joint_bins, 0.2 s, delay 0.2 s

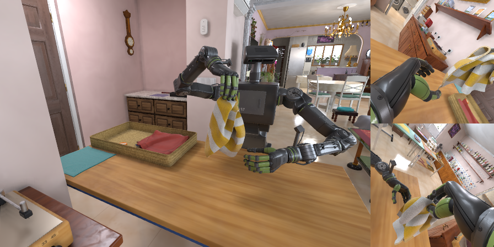R joints 103 27 -64 83 91 -70 -1, 550 -16 1173, 25 15 -96, 50 83 26, 2, tips 15 36 124, 28 52 126, 4 54 125, -13 47 121, -27 49 109. L joints 44 45 -51 95 118 -18 29, 565 78 958, 1 -100 -9, -100 -1 1, 55, tips 15 -12 124, 21 -82 125, 4 -82 126, -13 -82 122, -27 -84 109. Torso joints 348. Base. Camera 1251 157 1295, -84 -44 -31, -46 89 -1

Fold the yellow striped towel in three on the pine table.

128 128 128 128 128 128 128 0 128 128 128 128 128 128 128 128 128 128 128 128 128 128 128 137 126 114 129 125 138 135 145 128 128 128 128 128 128 128 128 128 128 128 128 128 128 128 128 128 128 128
